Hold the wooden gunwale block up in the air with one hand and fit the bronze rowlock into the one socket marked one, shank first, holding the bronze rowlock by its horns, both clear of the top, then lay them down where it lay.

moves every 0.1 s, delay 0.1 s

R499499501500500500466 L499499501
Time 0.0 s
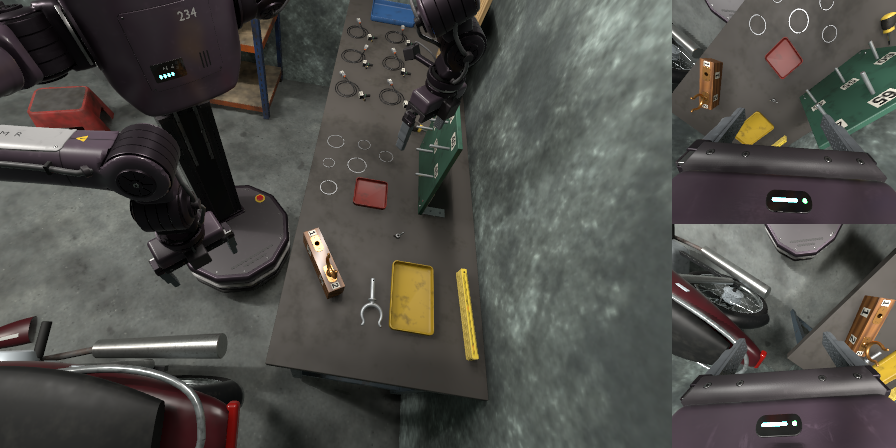C561 R445654309500600500580500560110e372573310 L555629381500600500580500560110e521546448

R501495501500499499500 L496498499499504499500
R504489502500497498500e504488504 L492496497497510498500
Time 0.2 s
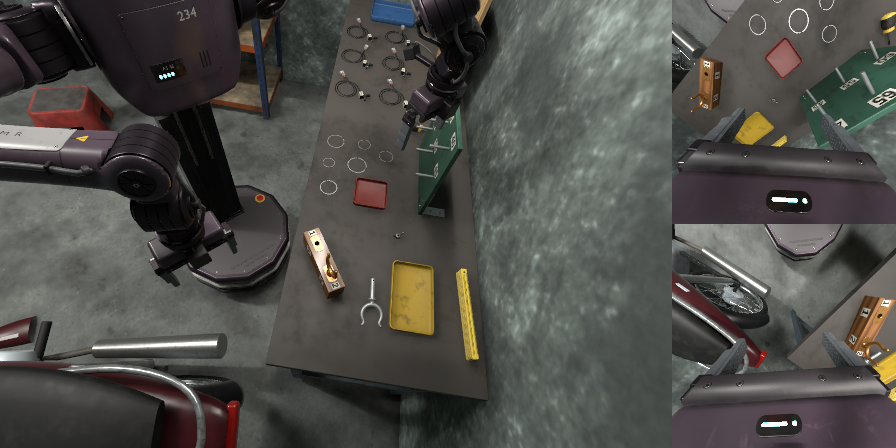C561 R445654309500600500580500560110e372573310 L555629381500600500580500560110e521546448

R507482504500494498500e505477507 L488492495494517497500
R511474505500492497500e506472510 L484489493493524495500
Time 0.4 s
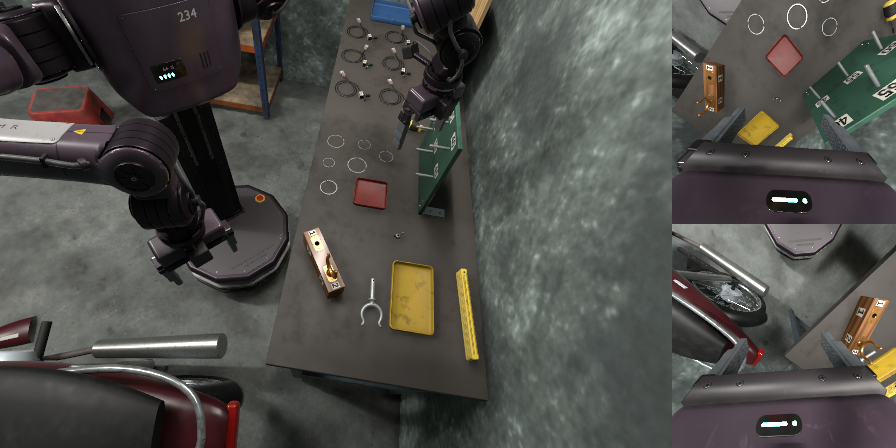C561 R446651309501600500578499563098e372571311 L553628380502600497586500551110e520546450

R515467507501489496500e507469513 L480487491491532492500
R518461507501487495500e507464518 L476485488490539489500
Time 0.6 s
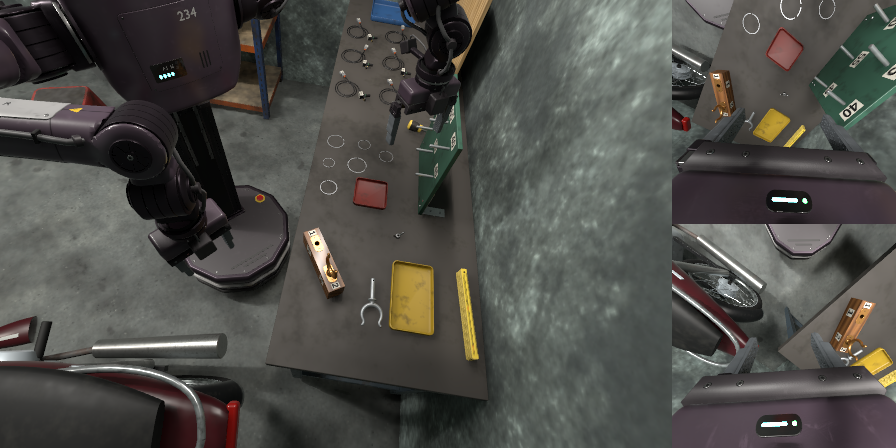C561 R449644310504600501573497568076e373565313 L549625378505599490595499532110e520545454

R520456507500486494500e507463521 L474483486490542486500
R521455507500486494500e507471518 L473482485491542484500
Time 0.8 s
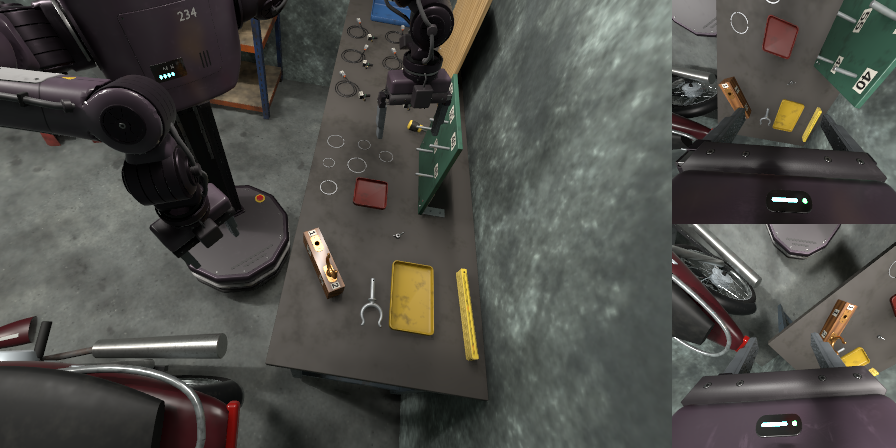C561 R454635312508600502565494575076e374557317 L544622375509597480600491501110e519545461

R521456507500486494500e508480514 L473482485492541481500
R520457507499486494500e509482514 L473482485493540479500
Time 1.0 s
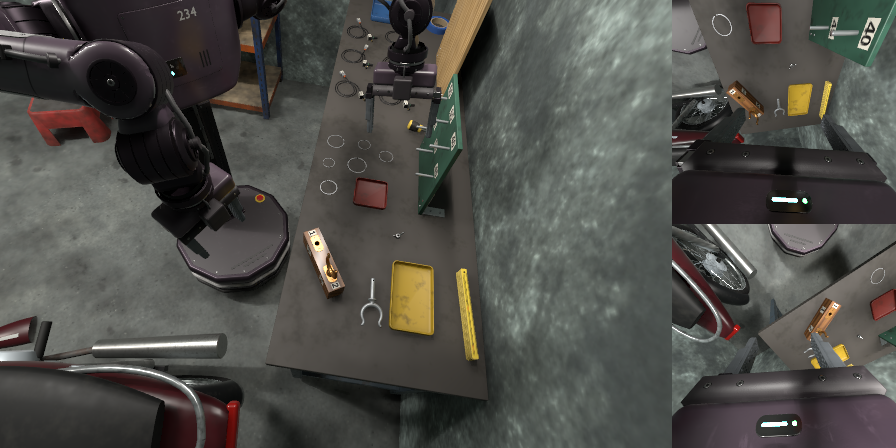C561 R459625313512599503556491582076e375550321 L538618372514594469593477471110e517545467

R520457507499486494500e508478519 L473482485494539478500
R520456508499486494500e509479521 L473482486495538476500
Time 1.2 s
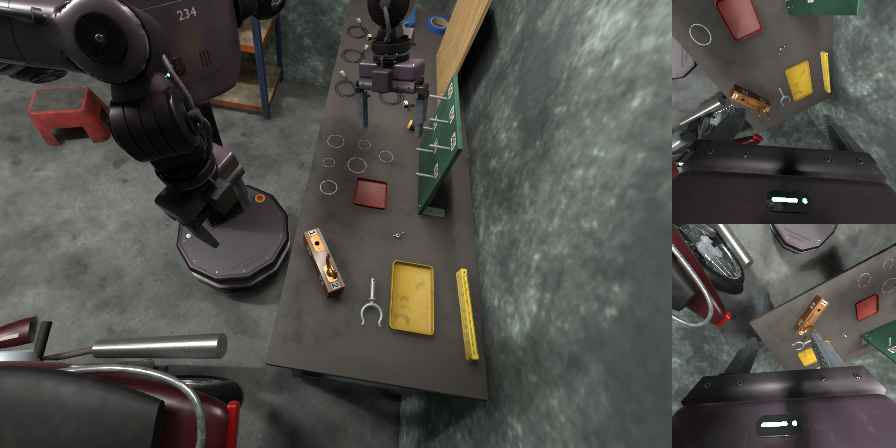C561 R464615314516599503547489588076e377546324 L532614368518590459574460446110e516545471

R520455508498486494500e511483519 L473481486496537473500
R521456508498486493500e513486517 L473481486497535471500
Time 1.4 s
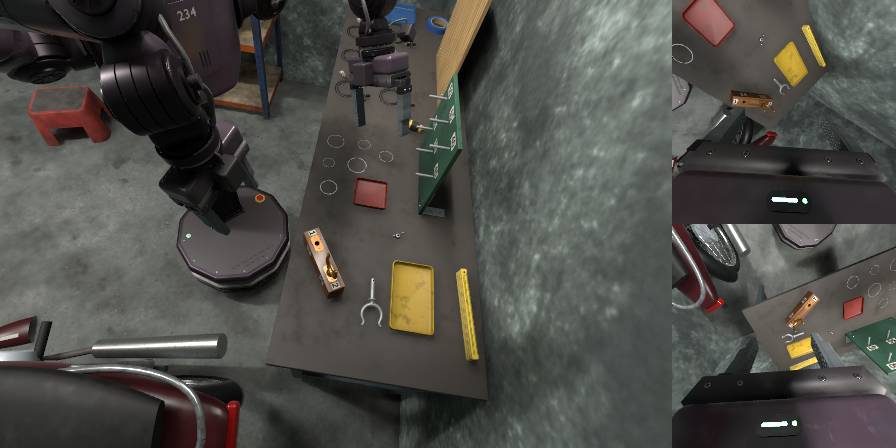C561 R469606316520598504536489593076e378540329 L526610365522584450547446430110e514545475

R521456507498486493500e514487518 L473481486498534469500
R520456507498486493500e516487520 L473481486498532467500
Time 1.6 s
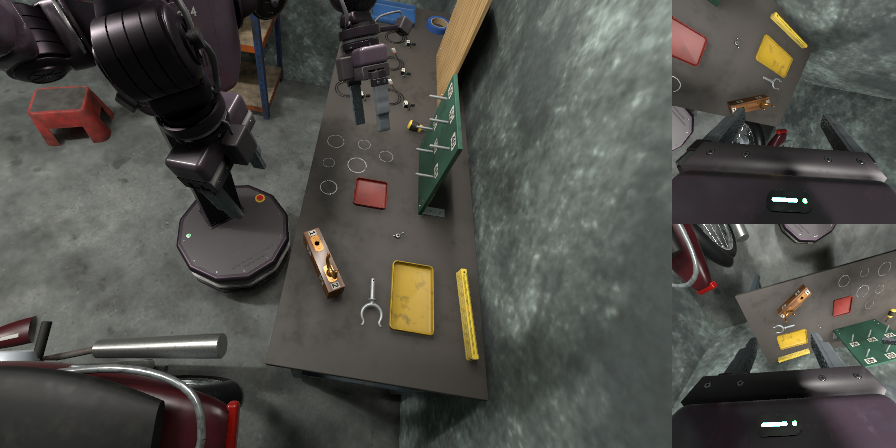C561 R473598317524597505528489595076e381537333 L522607363525579443522439424110e512544477

R520456507497486493500 L472481486499530466500
R520456507496487493500 L472481487500529465500
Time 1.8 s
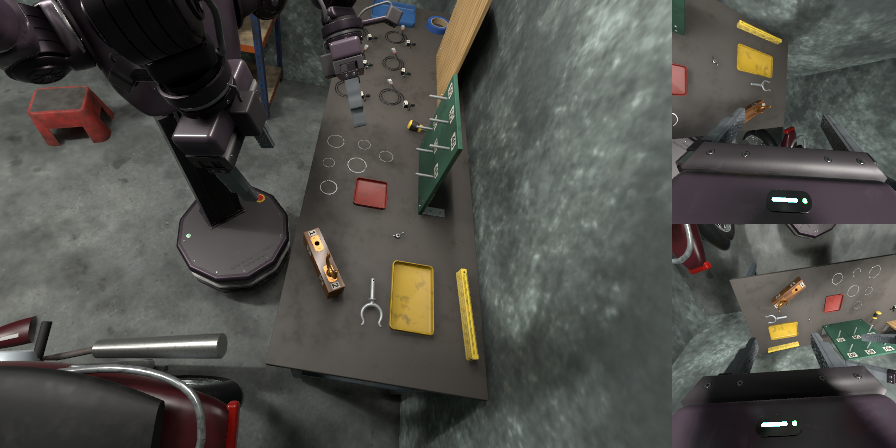C561 R478588319528596506516489598076e384534338 L516603360529571435486436424110e510543478

R520456507496487493500 L473480487501527462500e492489493
R520456508496487494500 L473480487501524461500e501494487
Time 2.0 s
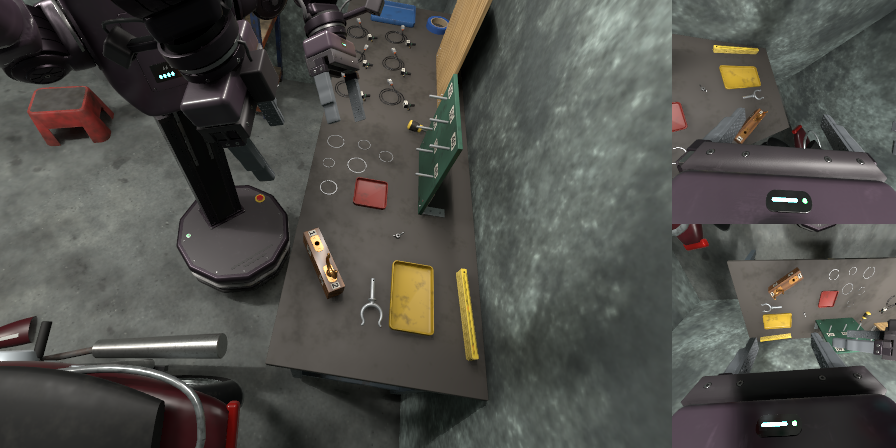C561 R484576320533594506503492600076e388531342 L509598356532559426446448434110e507540478

R518460507497488494500 L475483488502521464500e505496484
R516466506497490494500 L479485490502516469500e505496483
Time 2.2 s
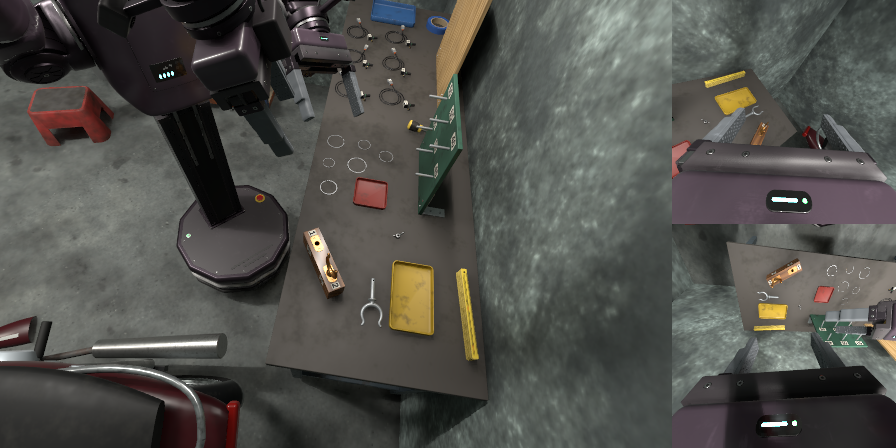C561 R487568321536593507495494600076e393529349 L504594354535552422427463443110e507538475

R511474504497492496500 L483488492501511476500e505498484
R507481503498494497500 L486491494501508482500e517508481
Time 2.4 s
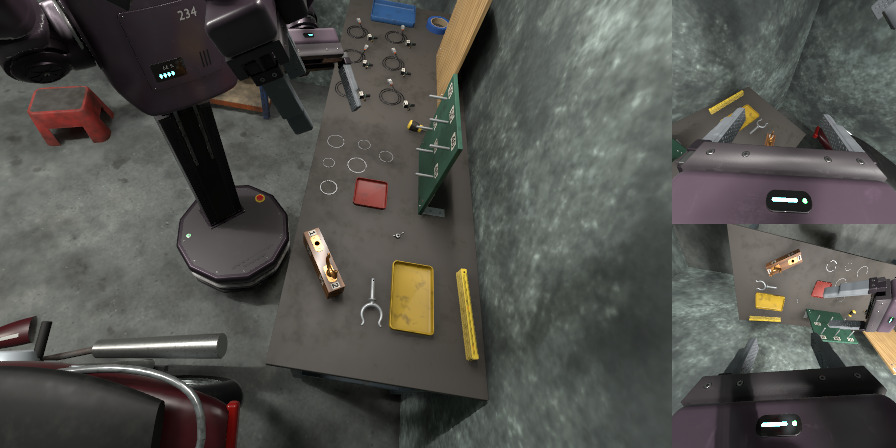C561 R492559323540591508485498599076e397528353 L499591352536543417412487455110e507537472

R503488502499497498500 L491494497500505489500e522514483
L496497499500502496500e513509491
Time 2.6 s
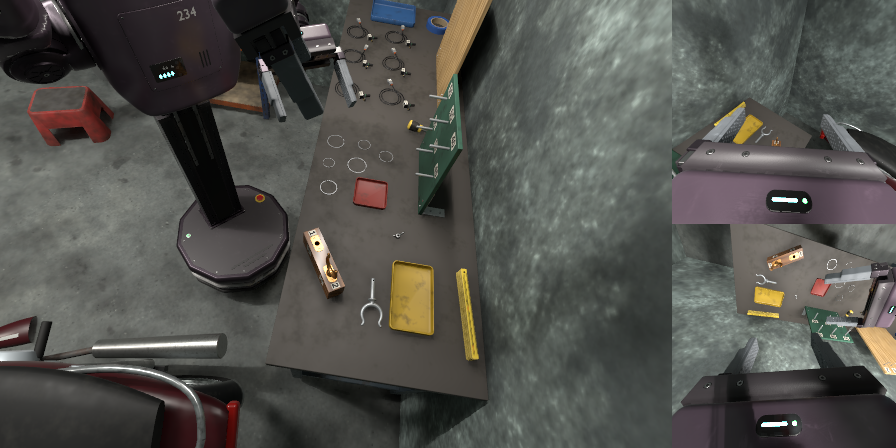C561 R493556323541591508481500598076e400528356 L497589351537539415409498460110e510538468

R499499500500500499500 L498499500
hold
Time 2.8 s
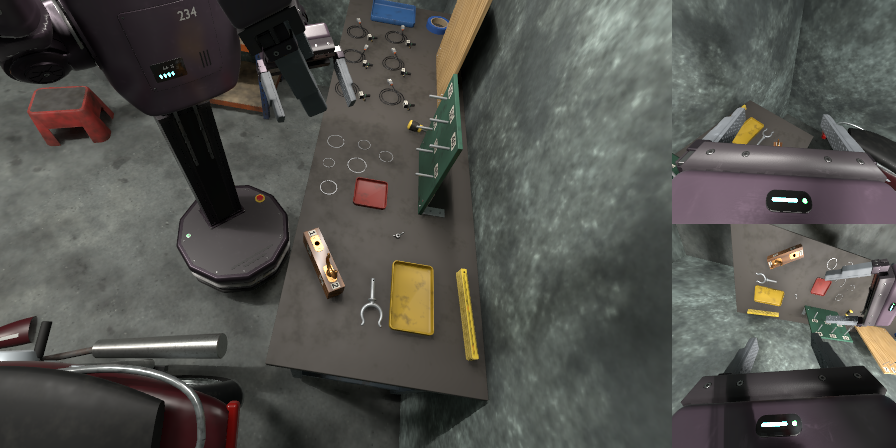C561 R494555323541591508481500598076e400528357 L497589350537538415408500460110e513541466

hold
hold
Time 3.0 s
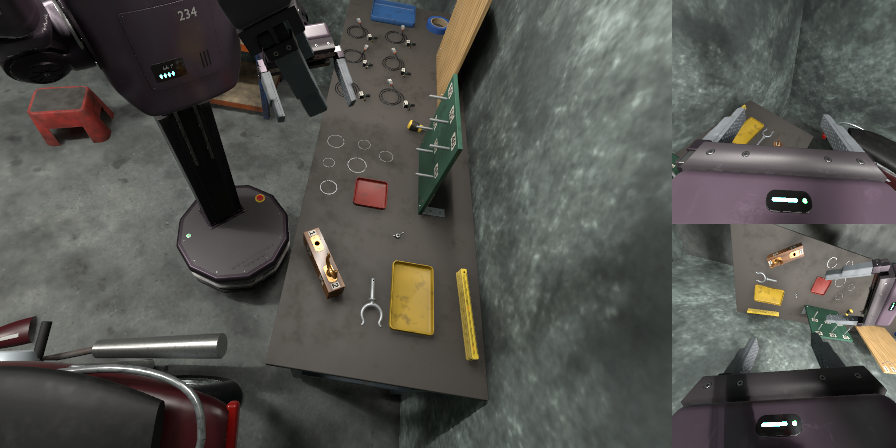C561 R494555323541591508481500598076e400528356 L497589350537538415408500460110e513541466

hold
R497500501
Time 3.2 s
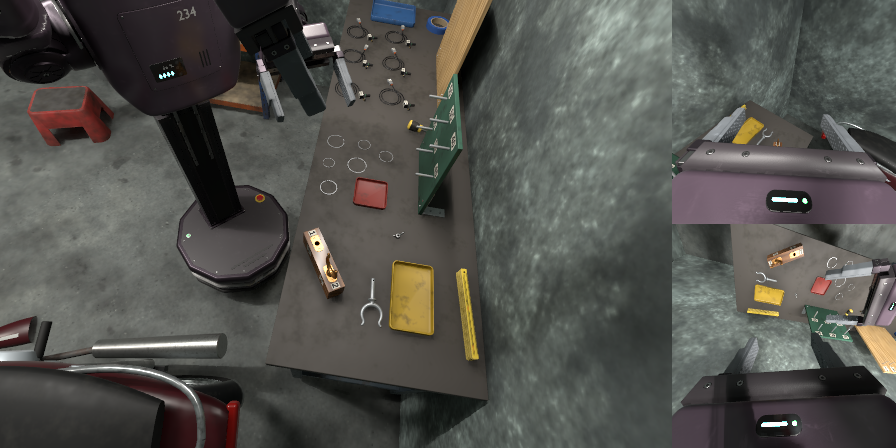C561 R494555323542591508481500598076e400528356 L496589350537538415408500460110e513541466

hold
hold
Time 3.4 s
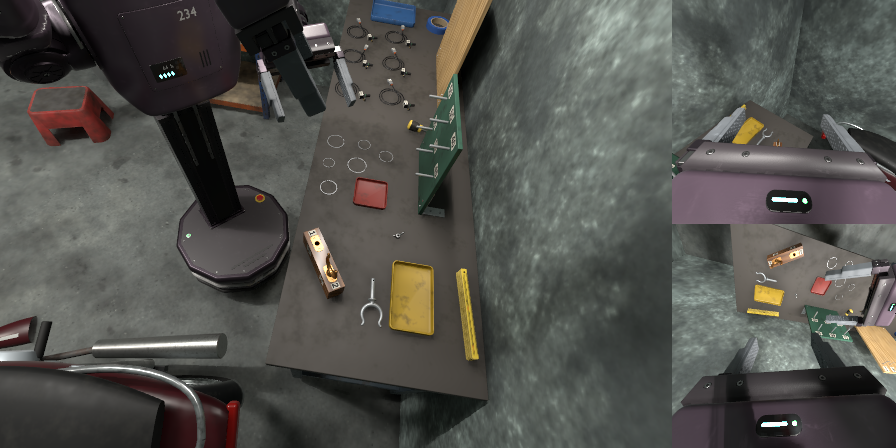C561 R494555323542591508481500598076e399528356 L497589350537538415408500460110e513541466

hold
R497500500
R497503500e504505500 L498502501e501503498
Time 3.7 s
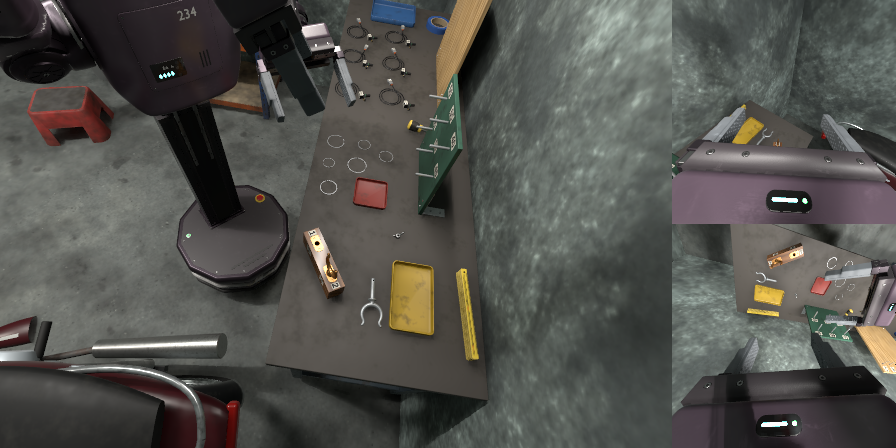C561 R494555324542591508481500598076e399528356 L497589350537538415408500460110e513541466

R498506501e504509500 L498506500e501507498
R499509501e504512500 L498509500e501511498
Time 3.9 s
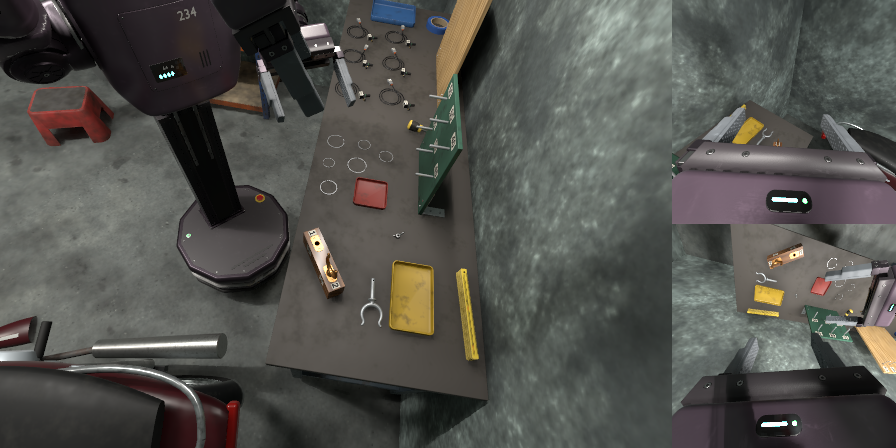C561 R493556323542591508481500598076e399529356 L496589350537538415408500460110e513541466

R498512500e503515500 L499512500e501513499
R498516500e502518500 L498515501e500517499
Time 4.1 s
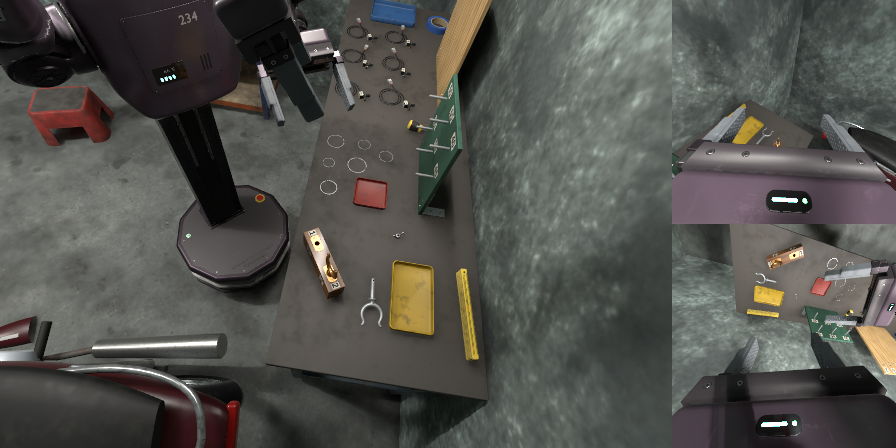C561 R493558324542591508481500598076e400531356 L496591350537538415408500460110e513543466

R498519500e502521500 L498518501e501520498
R497521500e502522498 L498521500e501520497
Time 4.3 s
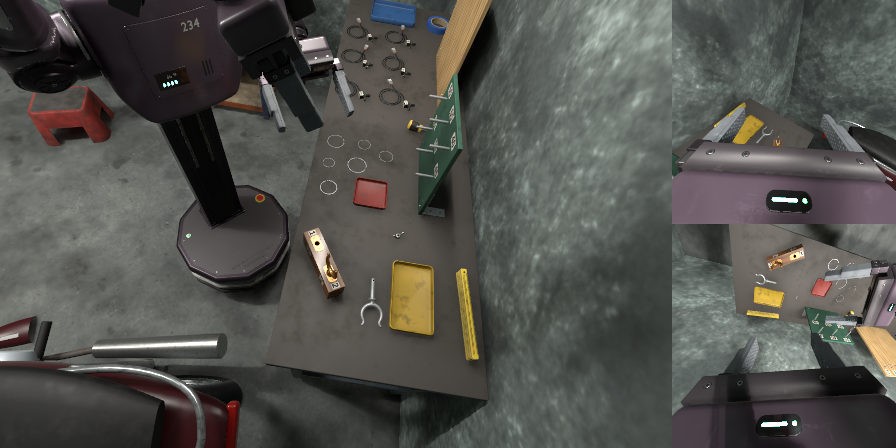C561 R494562323541591508481500598076e399535356 L497595350537538415408500460110e513547466

R497524501e500521496 L498524500e501520496
R498524501e500521496 L498524500e501520496
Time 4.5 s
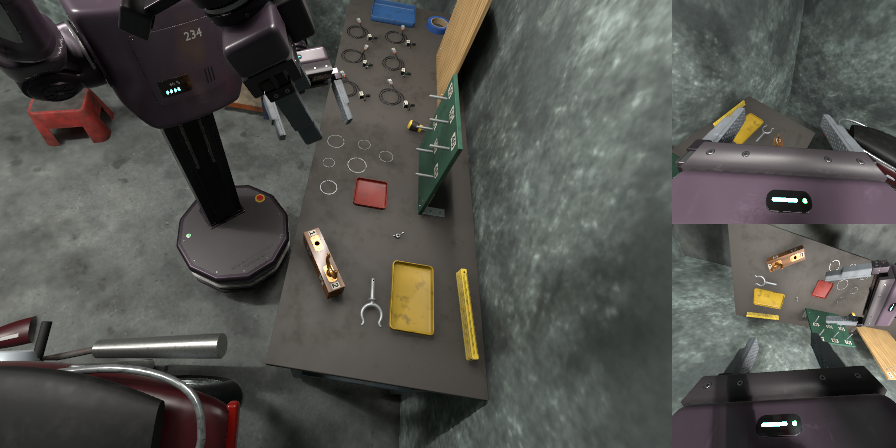C561 R493565323541591508481500598076e399539356 L497599350537538415408500460110e513551466

R498521500e502521499 L498520500e501520498
R498518500e503521500 L498518501e501520499
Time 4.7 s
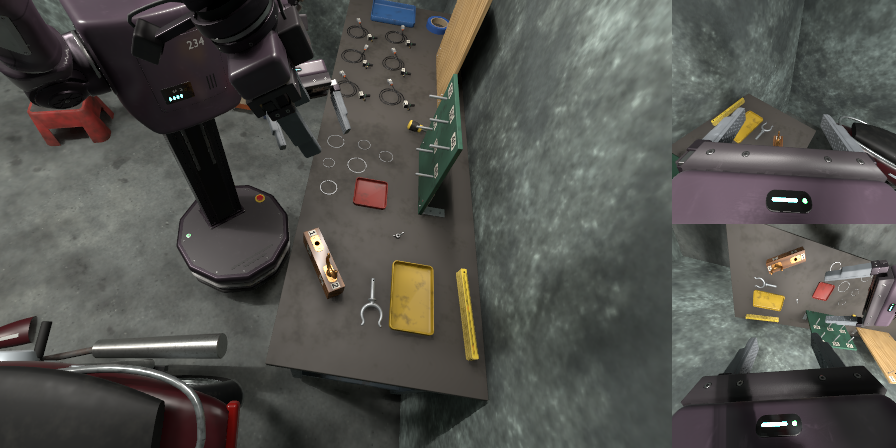C561 R493572324541591508481500598076e399544355 L496606350537538415408500460110e513556465

R498518501e503521500 L499518501e501520499
R498519501e502521500 L499518501e501520498
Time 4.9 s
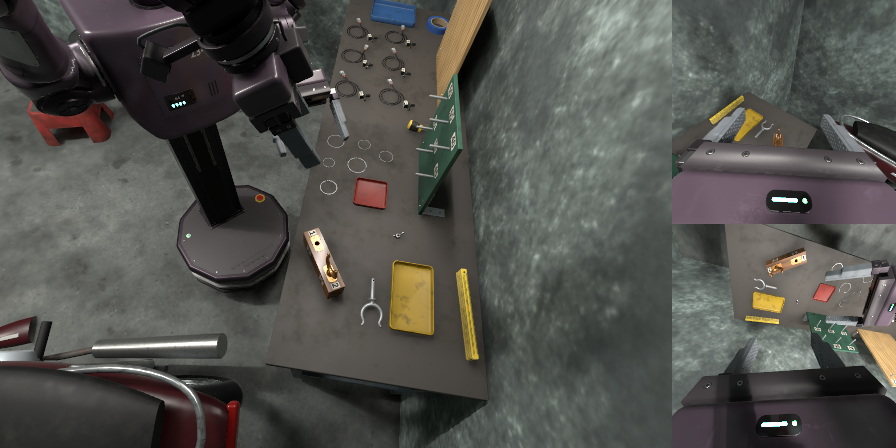C561 R493577323541591508481500598076e399548355 L496610350537538415408500460110e513560465

R498520500e502521499 L498519500e501520498
R498519500e502521500 L498519500e500520498
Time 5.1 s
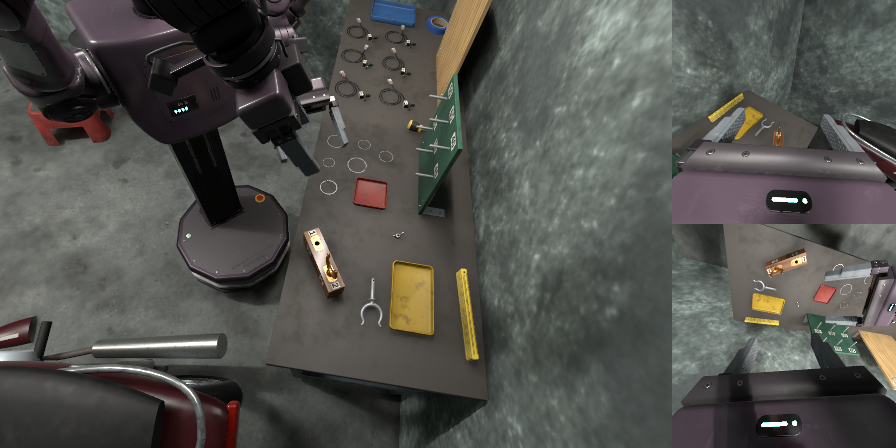C561 R493581324541591508481500598076e399552355 L497614350537538415408500460110e513565465

R498519500e502521500 L498519500e500520498
R497518501e503521500 L498518501e501520499
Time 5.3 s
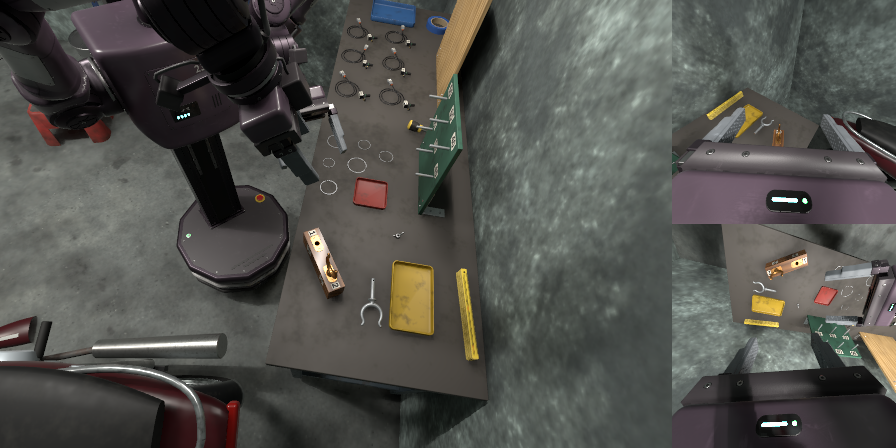C561 R493585323541591508481500598076e399557355 L497619350537538415408500460110e513569465

R498518501e503521500 L498518501e501520499
R498518501e503521500 L499518500e501520499
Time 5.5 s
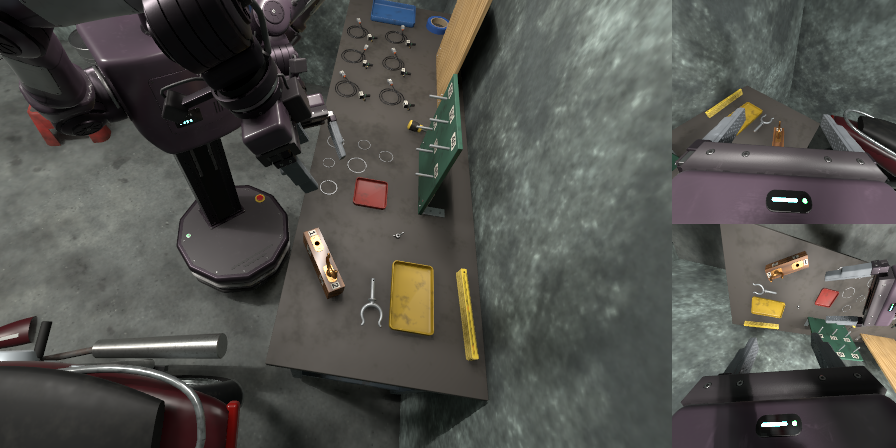C561 R493590323542591508481500598076e399561355 L496623350537538415408500460110e513573465

R498520500e502521499 L499520500e501520498
R498520500e501521499 L498520500e501520498
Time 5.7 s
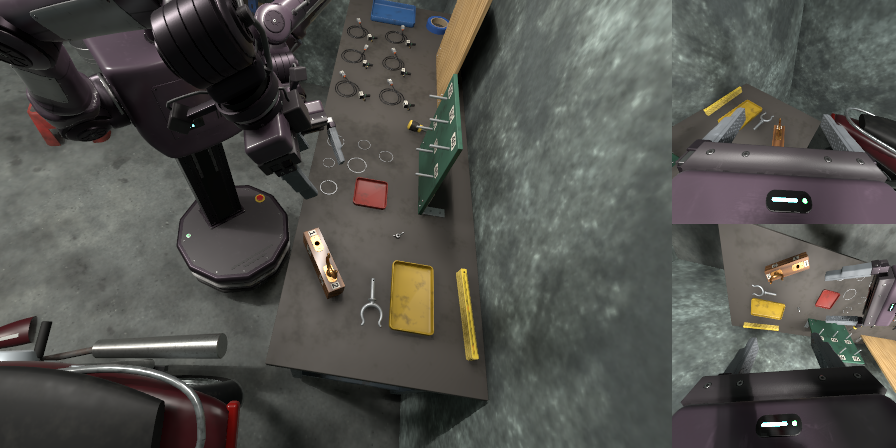C561 R493593324542591508481500598076e399566355 L496626350537538415408500460110e513578465

R498520500e502521500 L498519500e500520498
R498518500e503521500 L498518501e500520499
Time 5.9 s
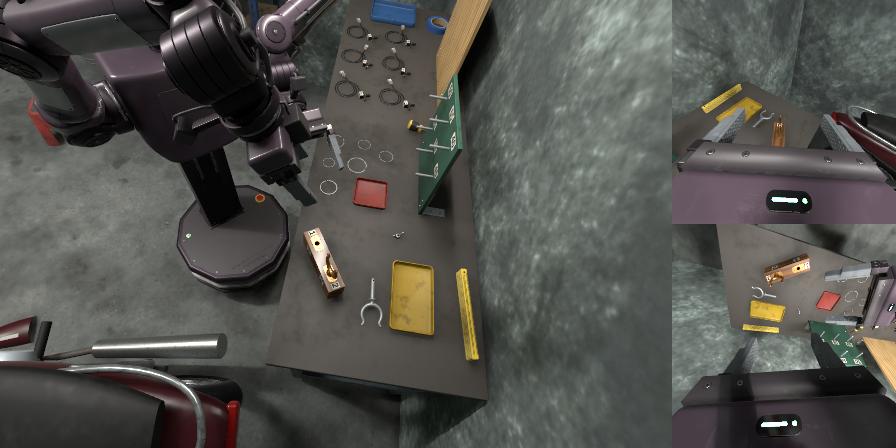C561 R493599324541591508481500598076e399570355 L497632350537538415408500460110e513582465

R498518501e503521500 L498518501e501520499
R498519501e502521500 L499518500e501520498
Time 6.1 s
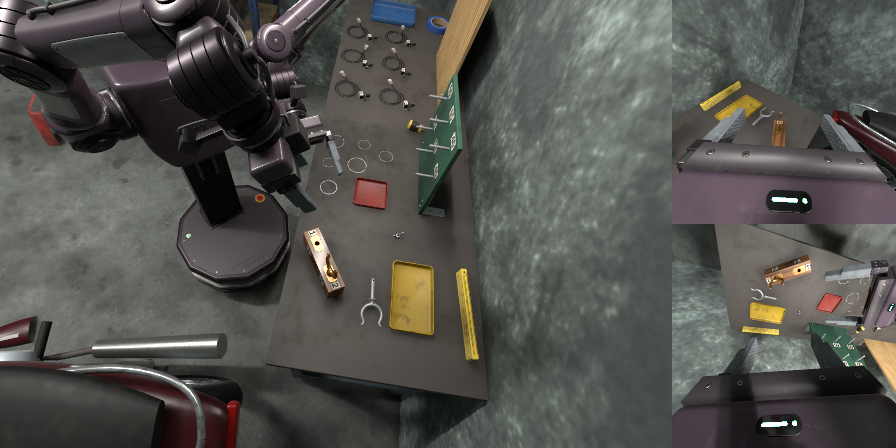C561 R493603323542591508481500598076e399574355 L496636350537538415408500460110e513587465

R498521500e502521499 L499520500e501520498
R498520500e502521499 L498519500e501520498
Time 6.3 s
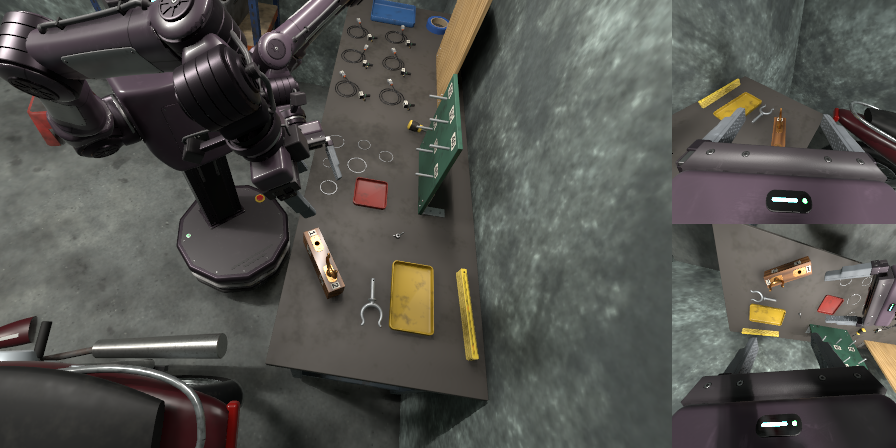C561 R493606324542591508481500598076e399579355 L496640350537538415408500460110e513591465

R498518500e502521500 L498518500e501520499
R498517500e502520501 L499517501e500520499
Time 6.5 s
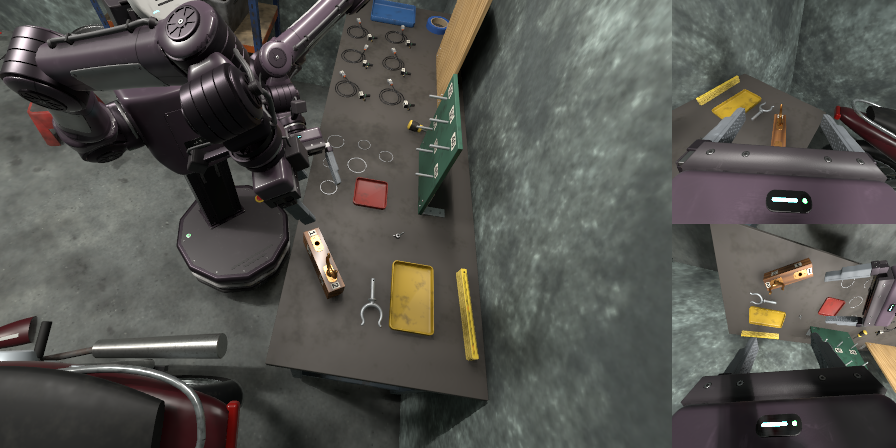C561 R493611323541591508481500598076e399583355 L497644350537538415408500460110e513595465

R498519501e502521500 L499519501e501520498
R499519501e502521500 L498519501e501520498
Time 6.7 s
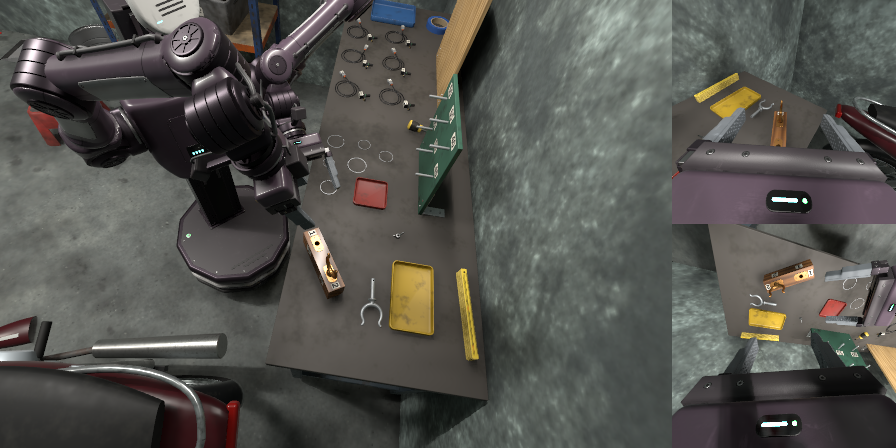C561 R493616323542591508481500598076e399588355 L497649350537538415408500460110e513600465

R499520500e502521499 L498519500e500520498
R498520500e502521499 L498519500e500520498
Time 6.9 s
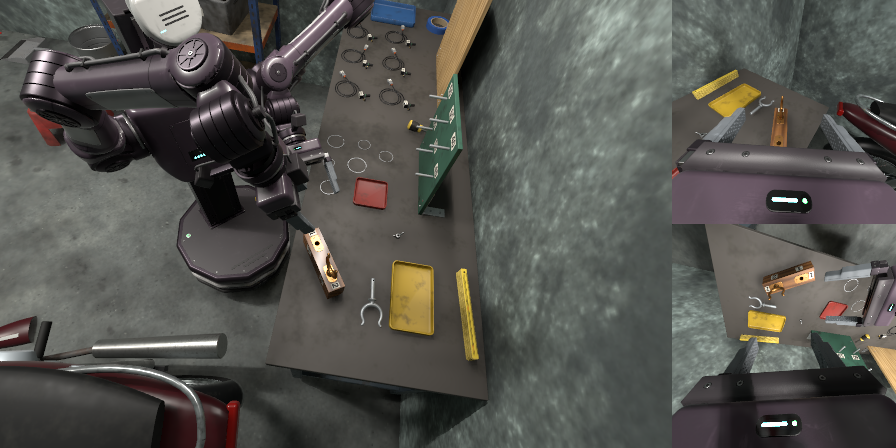C561 R493619324542591508481500598076e399592355 L497653350537538415408500460110e513604465

R498519501e502521499 L499519500e501520498
R498518501e502520500 L499519500e501520498
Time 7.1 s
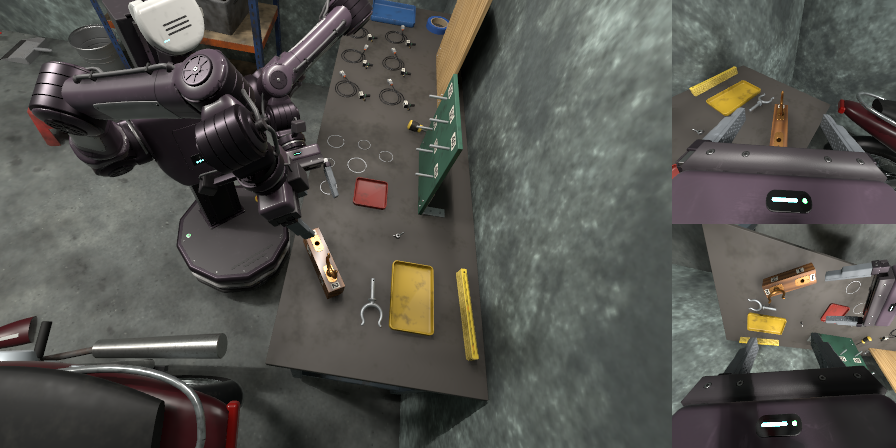C561 R493624323541591508481500598076e399597355 L496657350537538415408500460110e513609465

R498518500e502521500 L499518501e500520499
R498519500e502521500 L498518501e500520499
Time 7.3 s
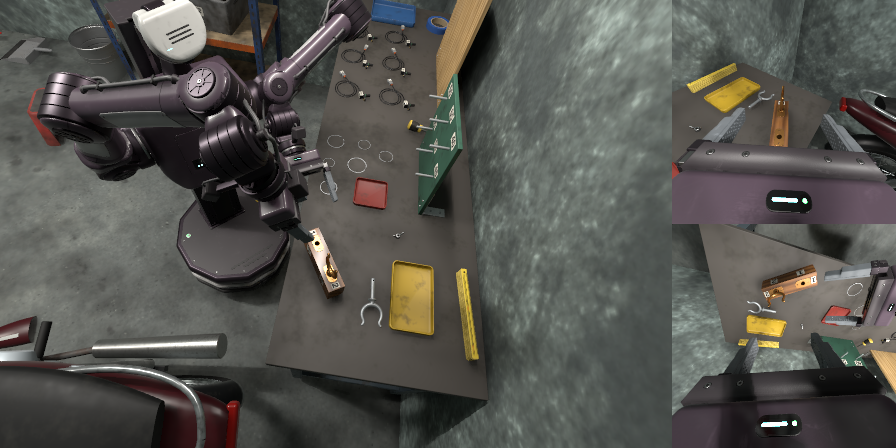C561 R493629324542591508481500598076e399601355 L496663350537538415408500460110e514613465

R498519501e502521500 L498518500e501520498
R498519501e502521500 L499519500e501520498
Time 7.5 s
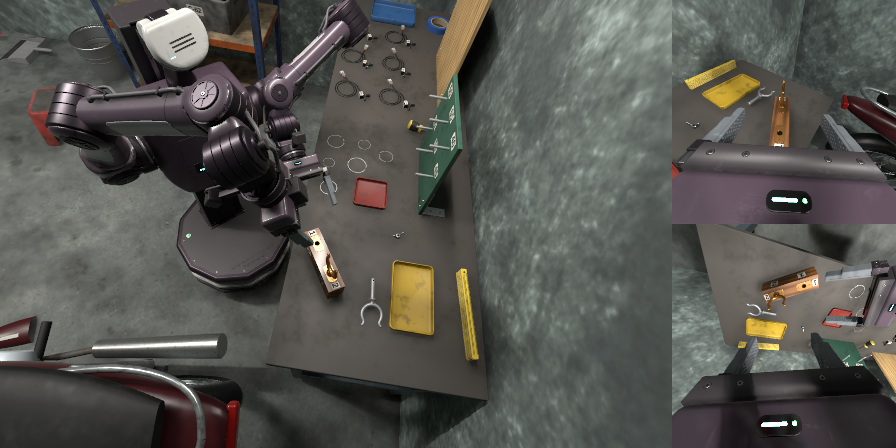C561 R493634323542591508481500598076e399605355 L496667350537538415408500460110e513617465

R499518500e503521500 L499519500e500520499
R499519500e502521500 L498519501e500520499
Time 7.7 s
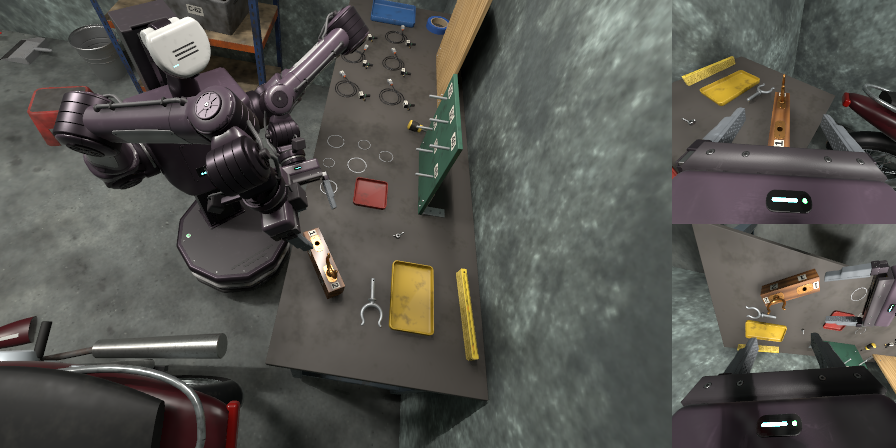C561 R493638324542591508481500598076e399610355 L496671350537538415408500460110e513622465

R498519500e502521500 L498518501e501520499
R498516500e503521502 L499515500e501520500
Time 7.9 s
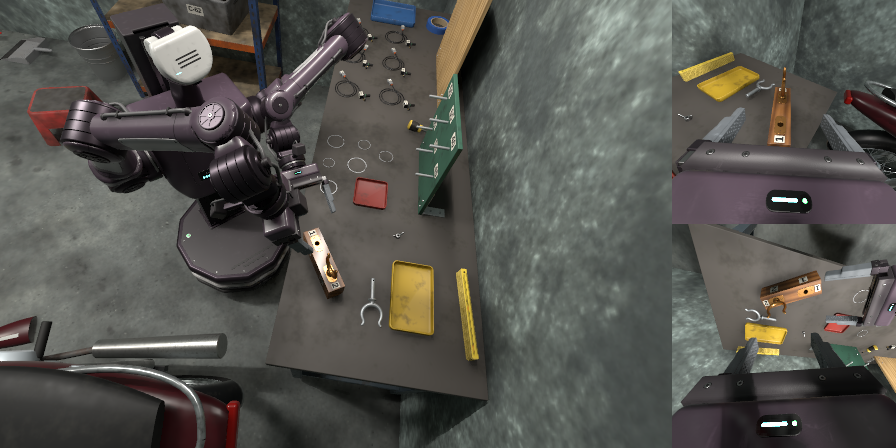C561 R493642323541591508481500598076e399614355 L496676350537538415408500460110e513626465

R499512501e505519504 L499512500e500519501
R499509501e504514503 L499509500e500513500
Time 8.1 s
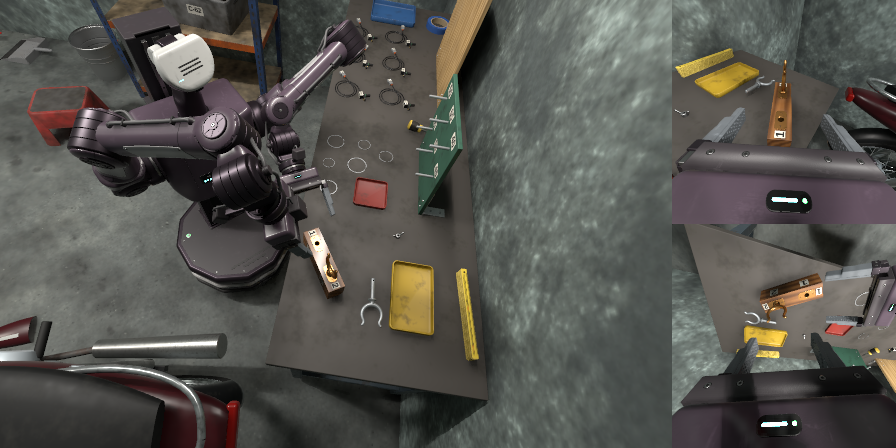C561 R493646323542591508481500598076e399618355 L496680350537538415408500460110e513631466

R498505501e502508500 L499505500e501507498
R498502500 L498502500
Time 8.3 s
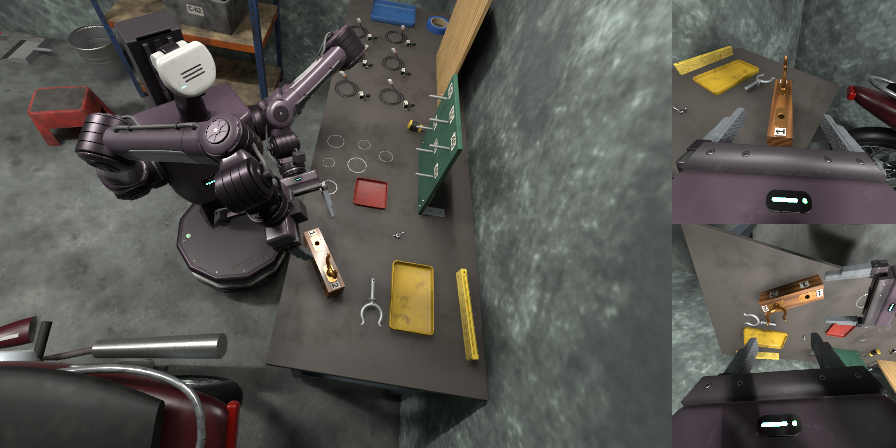C561 R493648324541591508481500598076e400622356 L497682350537538415408500460110e513634466

hold
hold
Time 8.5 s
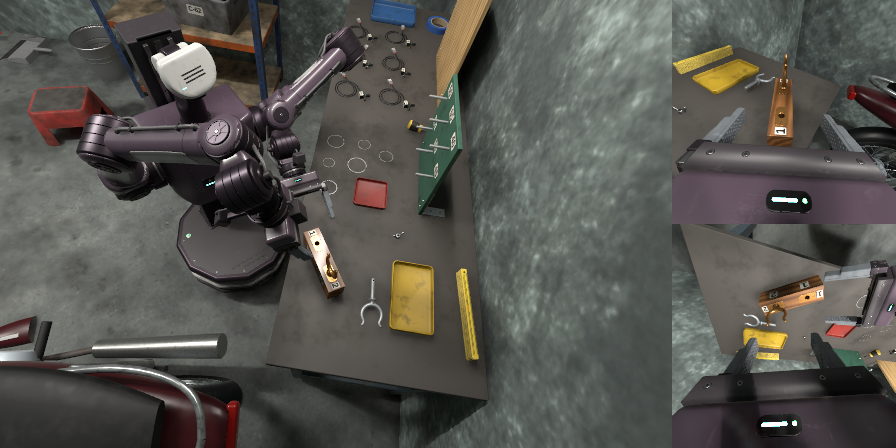C561 R493649324542591508481500598076e400622356 L496682350537538415408500460110e513634466

hold
L502509496
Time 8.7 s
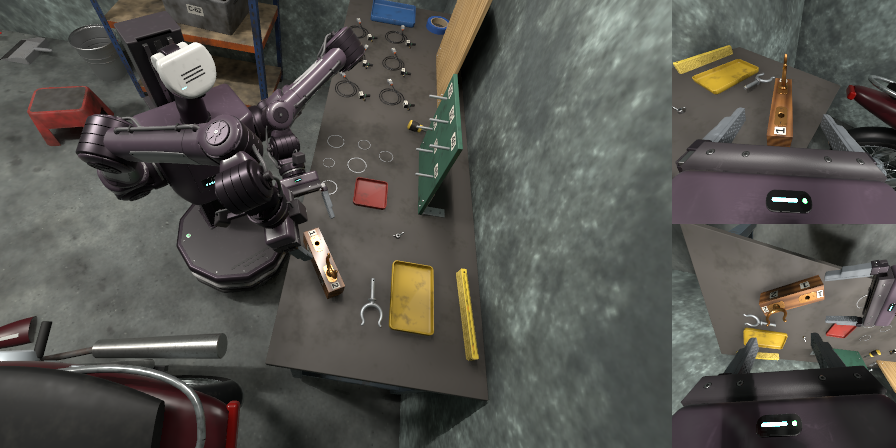C561 R493649324542591508481500598076e400622356 L496682350537538415408500460110e513634466

L505519491500500499466
L508527486
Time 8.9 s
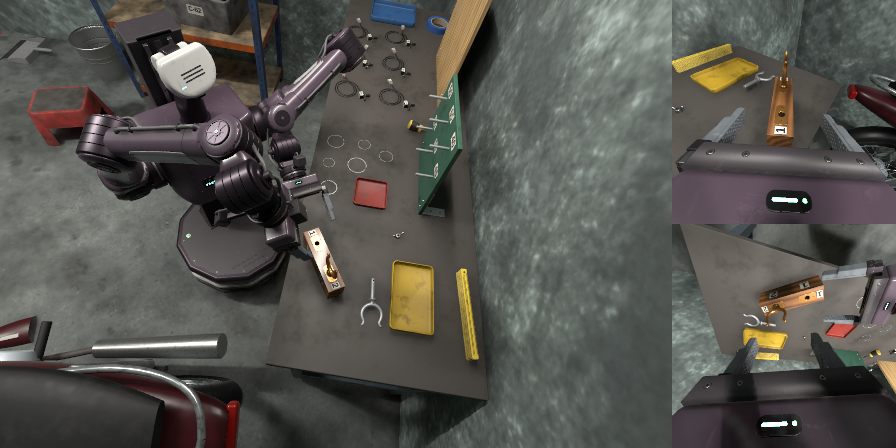C561 R493649324542591508481500598076e400622356 L497684350537538415408500460110e514634465

L509531483499500500500e516512472
L508527484e520519474
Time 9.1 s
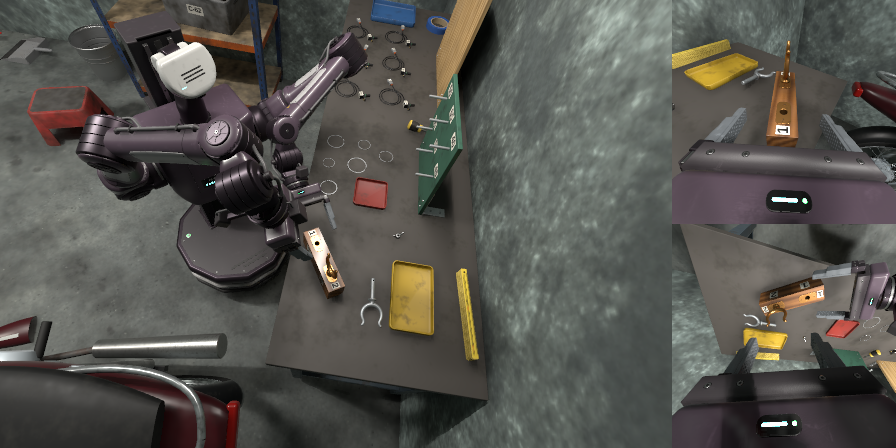C561 R493649323542591508481500598076e400622356 L499692345537538415408500460099e515635460

L507521486e514516480
L505513489e509512486
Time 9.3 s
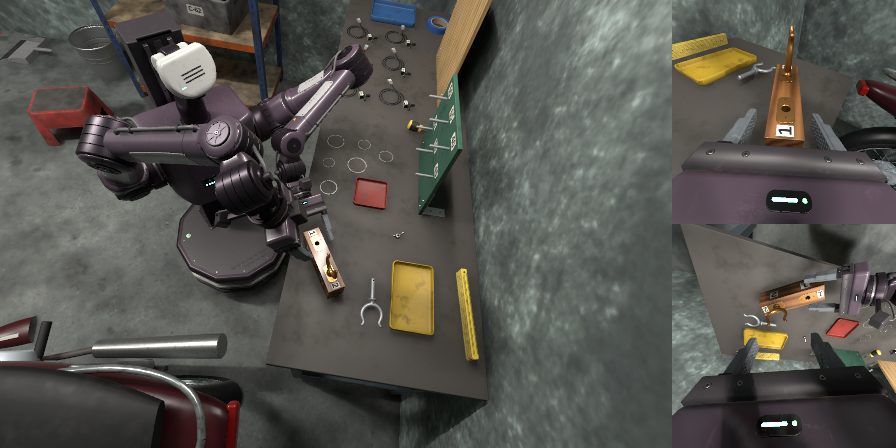C561 R493649323541591508481500598076e400622356 L501698342537537415408500460076e519639454

L503507491e507510490
L501503495e505507494
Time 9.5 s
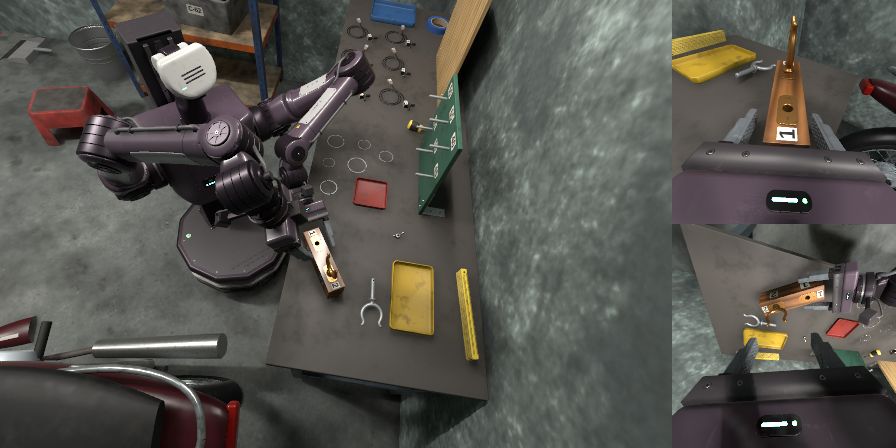C561 R493649324542591508481500598076e400622356 L503700339537537415408500460076e521641451

Le502503497
hold
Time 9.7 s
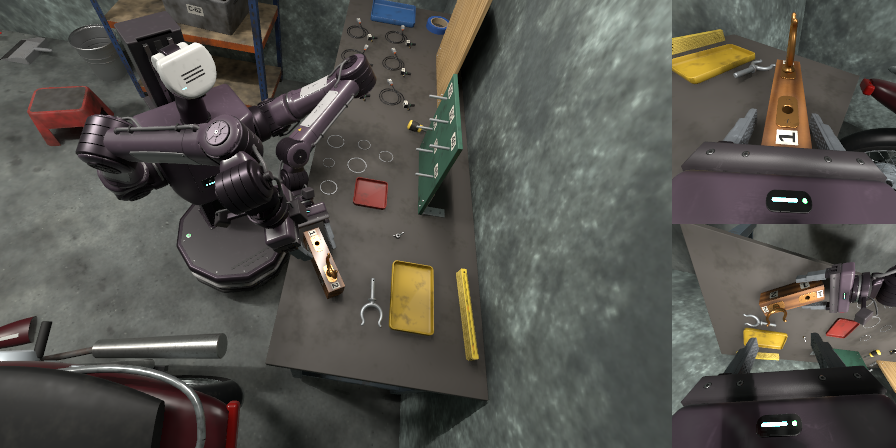C561 R493649323542591508481500598076e400622356 L503701338537537415408500460076e522642450

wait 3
L498499500
L497498500
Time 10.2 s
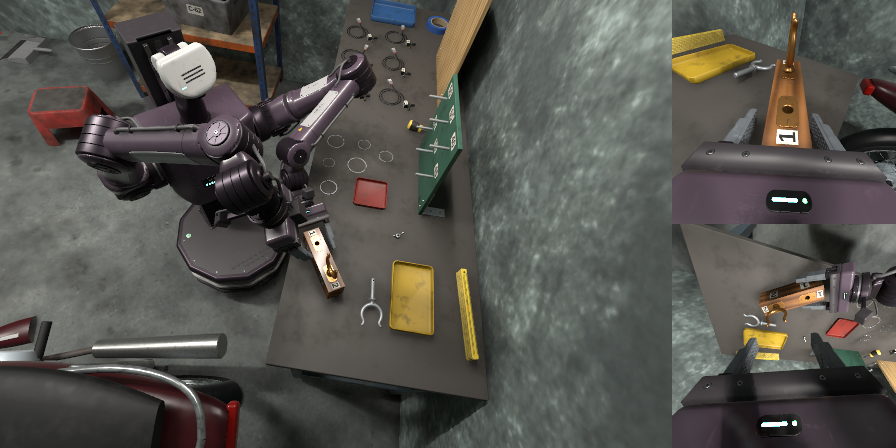C561 R493649323542591508481500598076e400622356 L503701338537537415408500460076e522642450

hold
hold
